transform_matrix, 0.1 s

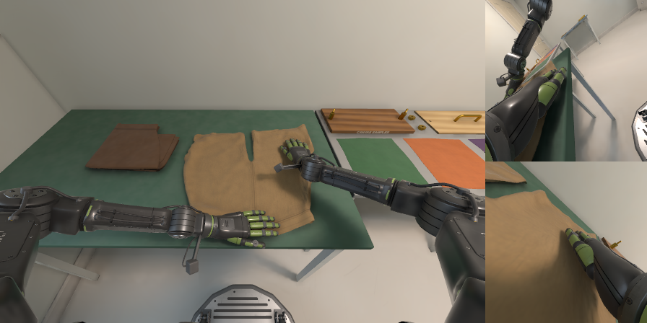R 620 -207 719, 31 -3 -95, 95 1 31, 29, tips 56 104 74, 27 144 97, 5 153 102, -18 145 97, -40 122 85. L 304 -15 713, 4 -37 -93, -12 92 -37, 30, tips 55 -104 74, 27 -143 97, 4 -154 101, -18 -145 98, -40 -123 85. Base. Head 0 48. Camera 98 0 1312, 67 0 -74, 0 -100 0
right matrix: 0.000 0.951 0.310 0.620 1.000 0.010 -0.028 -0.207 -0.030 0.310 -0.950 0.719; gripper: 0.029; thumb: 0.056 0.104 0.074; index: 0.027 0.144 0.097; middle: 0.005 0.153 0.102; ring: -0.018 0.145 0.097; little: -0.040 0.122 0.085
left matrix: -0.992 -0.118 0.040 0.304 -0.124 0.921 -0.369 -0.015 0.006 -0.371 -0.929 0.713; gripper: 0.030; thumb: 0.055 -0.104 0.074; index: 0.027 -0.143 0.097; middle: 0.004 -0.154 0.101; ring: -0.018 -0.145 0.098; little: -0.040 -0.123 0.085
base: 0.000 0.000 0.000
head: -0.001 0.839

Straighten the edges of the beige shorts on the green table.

right matrix: 0.002 0.957 0.289 0.631 1.000 0.005 -0.022 -0.212 -0.022 0.289 -0.957 0.715; gripper: 0.027; thumb: 0.056 0.103 0.074; index: 0.027 0.143 0.097; middle: 0.004 0.150 0.106; little: -0.040 0.123 0.086
left matrix: -0.992 -0.122 0.029 0.303 -0.125 0.934 -0.334 -0.013 0.014 -0.335 -0.942 0.706; gripper: 0.015; index: 0.027 -0.142 0.097; middle: 0.005 -0.140 0.114; ring: -0.017 -0.142 0.101; little: -0.040 -0.124 0.084
